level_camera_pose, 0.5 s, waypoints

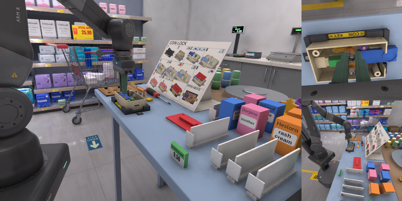R -105 195 682, 0 100 1, -48 -1 88, 10. Base. Camera 266, 1 33 94, 100 -3 0
R474549421500600501452499588010 B500500500

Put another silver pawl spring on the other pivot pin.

R474551420500600500452500588000
